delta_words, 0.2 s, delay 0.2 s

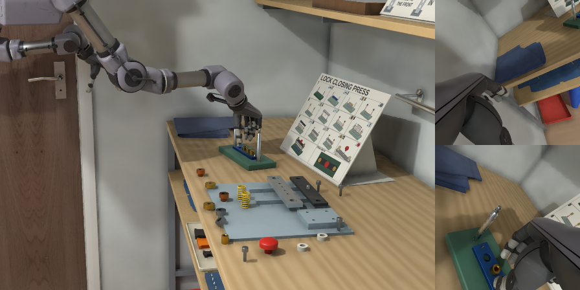R 95 518 1944, 3 100 3, 58 -5 82, 28, tips 15 24 125, 22 66 125, 5 66 125, -11 40 66, -27 37 59. L -419 415 2251, 0 100 0, -89 0 -46, 96, tips 15 12 123, 26 -105 124, 5 -106 125, -16 -106 122, -40 -102 103. Base. Camera 589, 0 27 96, 100 -1 0

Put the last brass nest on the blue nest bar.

R left 8 up 38 near 88 cw 9 close 3t500503499i500500500m500500500r500500500l499500500 L right 0t500500500 B500500500
